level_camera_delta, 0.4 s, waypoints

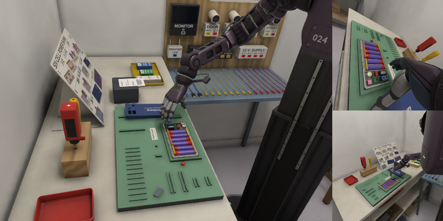R 75 528 781, 1 100 -3, -56 -2 -83, 81, tips 13 -20 98, 18 98 99, 3 97 101, -10 98 98, -23 93 82. Base. Camera 603, 4 55 83, 100 -7 0

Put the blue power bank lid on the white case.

R422505560500436502500t500501501i500496502m500498501r500498501l500500499 B500500500
